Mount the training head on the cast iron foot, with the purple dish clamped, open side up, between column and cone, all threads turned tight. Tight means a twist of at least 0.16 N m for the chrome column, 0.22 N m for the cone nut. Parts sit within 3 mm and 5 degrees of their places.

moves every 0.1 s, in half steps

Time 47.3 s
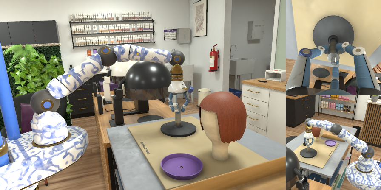C513 R537576491500600500400500496032t500475646i523504645m484518645e456505493

Ri503511502m493497501
Ri501506501m496497501
R499486497501500496500i499503501m497498500
R498462499501500490500m498499500
R494440492504500482500
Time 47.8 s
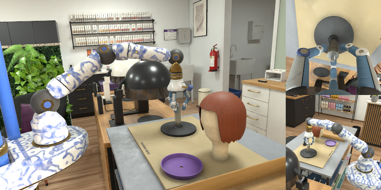C513 R537572490503600501400503496040t500472647i525514646m476514646e454502493

R488428477504500476500
R478444451504500476500
R467480422502500482500
R459508405500500487500
R457518400500498487500
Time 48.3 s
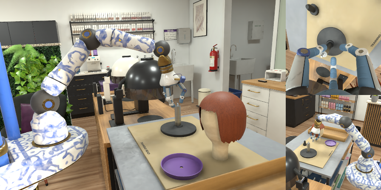C513 R531563475522597504403522496040t500472647i524513647m476514646e439484488

R457520400498498487500
R458524398497500489500
R459528400497500489500
R459530400499500489500
R457530400499500489500
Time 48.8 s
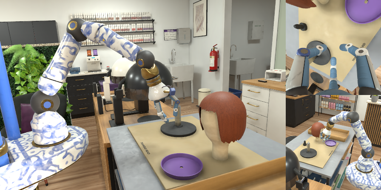C513 R519570447534594504406534495040t500472647i524513647m476514646e432475475

R458534402500500487500
R460538403498500487500
R459538405497500489500
R461540405499498489500
R459544405499498489500
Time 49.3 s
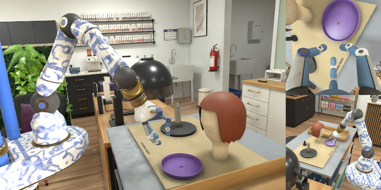C513 R508580421544590504411544494040t500472647i524513647m476514646e432474459

R464540417499500489500
R472530436499500491500
R484520459
R493510483
hold
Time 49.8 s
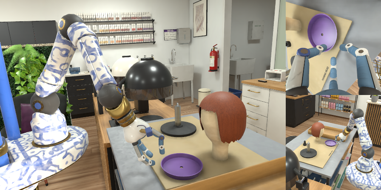C513 R502588406549587504413550494040t500472647i524513647m476514646e435476449

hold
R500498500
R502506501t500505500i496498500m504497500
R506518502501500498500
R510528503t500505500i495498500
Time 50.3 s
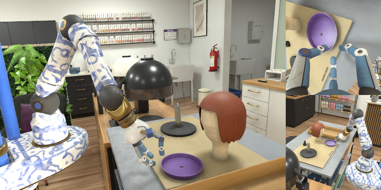C513 R502590406550587504414550494034t500475647i522512647m478512646e436477448

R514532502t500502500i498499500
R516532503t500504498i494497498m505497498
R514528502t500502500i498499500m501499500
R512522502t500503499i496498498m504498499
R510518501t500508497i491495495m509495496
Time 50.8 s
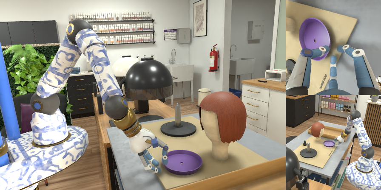C513 R506598407550587504414550494024t500480646i517510646m482510646e443482446

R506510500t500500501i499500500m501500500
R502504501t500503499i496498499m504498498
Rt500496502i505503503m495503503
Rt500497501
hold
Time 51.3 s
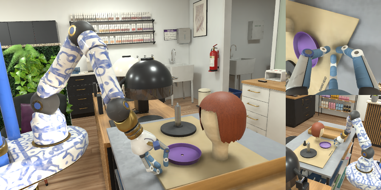C513 R507599407550586504414550494019t500481646i514508645m485508645e444483446

Ri504502502m496502502
R498492499t500497500i507504502m493504502
R492476499i508504502m492505502
R486458504500498500500i504502501m496502501
R484446510500496500500i501500500m500501500
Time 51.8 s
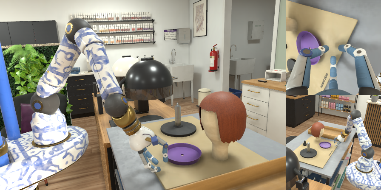C513 R505594407550586504414550493032t500477646i521512647m478512647e440480448

R492456531499492502500i499500500m502499500
R505478561499484502500
R513494571500482500500
R510500560500484500500
R507502538500490500500
